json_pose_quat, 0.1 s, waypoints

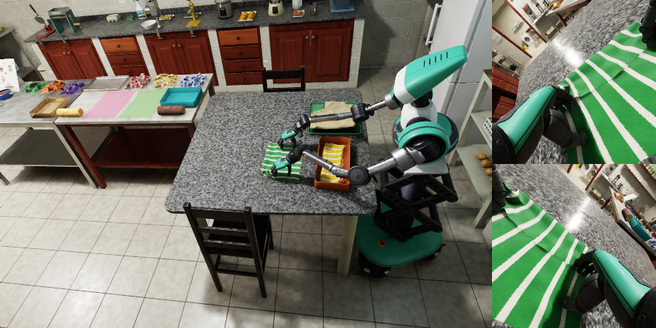R 696 -126 795, 1 1 -100, 100 5 1, 57, tips 16 11 124, 21 81 125, 4 83 125, -13 82 122, -27 84 109. L 696 100 795, 1 0 -100, -100 6 -1, 59, tips 14 -9 125, 21 -84 125, 4 -83 125, -13 -82 122, -27 -85 109. Base. Camera 431 1391 2109, 26 -69 -68, -96 -23 -13
{"right": {"position": [0.696, -0.126, 0.795], "rotation": [0.000, -0.691, -0.723, -0.008], "gripper": 0.057, "thumb": [0.016, 0.011, 0.124], "index": [0.021, 0.081, 0.125], "middle": [0.004, 0.083, 0.125], "ring": [-0.013, 0.082, 0.122], "little": [-0.027, 0.084, 0.109]}, "left": {"position": [0.696, 0.100, 0.795], "rotation": [0.005, -0.687, 0.727, -0.006], "gripper": 0.059, "thumb": [0.014, -0.009, 0.125], "index": [0.021, -0.084, 0.125], "middle": [0.004, -0.083, 0.125], "ring": [-0.013, -0.082, 0.122], "little": [-0.027, -0.085, 0.109]}, "base": [0.000, 0.000, 0.000]}

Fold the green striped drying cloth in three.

{"right": {"position": [0.700, -0.126, 0.789], "rotation": [-0.003, -0.689, -0.725, -0.007], "gripper": 0.073, "thumb": [0.017, 0.000, 0.124], "index": [0.021, 0.085, 0.125], "middle": [0.004, 0.092, 0.125], "ring": [-0.013, 0.087, 0.122], "little": [-0.027, 0.089, 0.109]}, "left": {"position": [0.699, 0.100, 0.790], "rotation": [0.006, -0.688, 0.726, -0.004], "gripper": 0.072, "thumb": [0.015, 0.001, 0.124], "index": [0.021, -0.086, 0.125], "middle": [0.004, -0.086, 0.125], "ring": [-0.013, -0.087, 0.122], "little": [-0.027, -0.088, 0.109]}}
